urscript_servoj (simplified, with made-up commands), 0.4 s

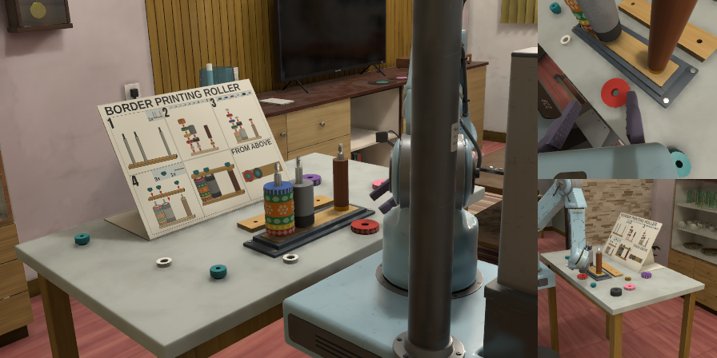R joints 57 40 -8 135 45 72 -18, 317 -200 64, 51 63 -59, 78 -62 1, 69. Torso joints 498. Base. Camera -436 779 489, 71 -64 -30, -68 -73 -5
servoj([0.9900, 0.7042, -0.1455, 2.3511, 0.7794, 1.2530, -0.3070])
rq_move(10)
set_torso([0.498])
set_base([0.000, 0.000, 0.0000])

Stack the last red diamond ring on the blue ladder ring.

servoj([0.9928, 0.7212, -0.1339, 2.3573, 0.8127, 1.2549, -0.3261])
